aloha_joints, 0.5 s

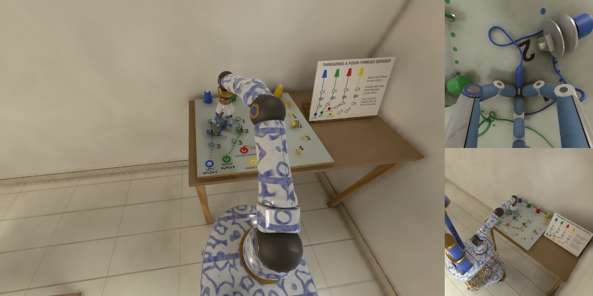R joints 7 54 26 58 -19 75 -21, 647 59 780, -6 3 -100, 81 58 -3, 13, tips 0 -14 133, 13 8 133, -12 7 133. Torso joints 367. Base. Head -6 51. Camera 15 143 1385, 62 -7 -78, -11 -99 0
[0.127, 0.942, 0.451, 1.017, -0.333, 1.301, -0.361, 0.09, 0.000, -0.014, 0.133, 0.013, 0.008, 0.133, -0.012, 0.007, 0.133, 0.367, 0.000, 0.000, 0.000, -0.113, 0.897]

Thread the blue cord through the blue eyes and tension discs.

[0.128, 0.942, 0.451, 1.017, -0.333, 1.301, -0.362, 0.01, 0.000, -0.007, 0.133, 0.007, 0.004, 0.133, -0.007, 0.004, 0.133, 0.367, 0.000, 0.000, 0.000, -0.111, 0.897]
